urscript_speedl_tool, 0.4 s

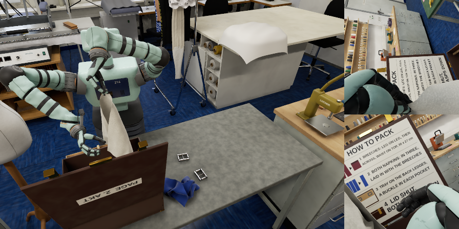R -303 642 633, 95 27 -14, -14 0 -99, 42, tips 13 12 104, 18 66 105, 4 67 105. L -244 404 670, 48 82 -32, 47 6 88, 0, tips 12 -42 104, 19 -42 106, 3 -41 105. Base. Camera 935, -1 61 80, 100 2 0

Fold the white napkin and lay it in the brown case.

speedl(in_tool([0.001, 0.015, 0.029, 0.11, 0.01, -0.02]), a=5) # right
rq_move(123) # right
set_thumb([0.000, 0.000, 0.000]) # right
set_index([0.000, 0.000, 0.000]) # right
set_middle([0.000, 0.000, 0.000]) # right
speedl(in_tool([0.000, 0.000, 0.000, 0.00, 0.00, 0.00]), a=5) # left
rq_move(255) # left
set_thumb([0.000, 0.000, 0.000]) # left
set_index([0.000, 0.000, 0.000]) # left
set_middle([0.000, 0.000, 0.000]) # left
set_base([0.000, 0.000, 0.000])
